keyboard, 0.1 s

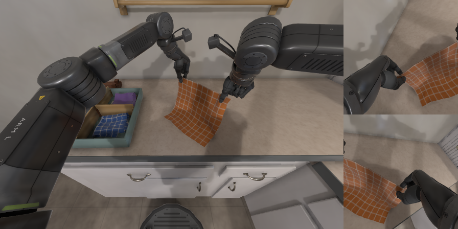R 193 260 353, -20 98 5, 70 11 71, 0, tips 15 41 123, 16 54 124, 7 45 63, -10 43 56, -22 42 51. L 47 254 498, 2 98 -18, -70 -12 -70, 0, tips 17 -40 123, 17 -54 124, 7 -45 63, -10 -43 56, -22 -42 51. Base. Head 0 42. Camera 435, 0 69 72, 100 0 0

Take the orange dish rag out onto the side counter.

R> d4 f4 w4 L> d4 f4 w4
